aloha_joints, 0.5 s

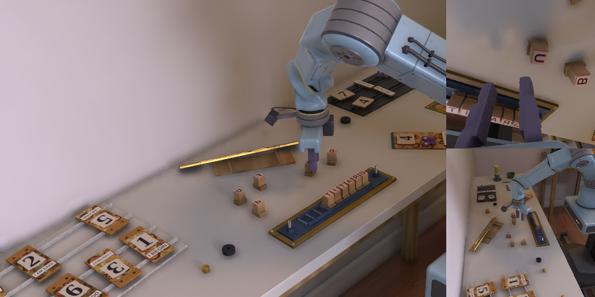R joints -48 52 -54 108 39 60 92, 541 102 61, 0 -1 -100, 61 -79 1, 28. Torso joints 499. Camera -297 951 788, 70 -51 -50, -63 -77 -11
[-0.845, 0.914, -0.951, 1.888, 0.686, 1.040, 1.603, 0.39, 0.499]

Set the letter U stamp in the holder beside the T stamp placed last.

[-0.798, 0.996, -1.018, 1.799, 0.711, 1.146, 1.840, 0.39, 0.499]
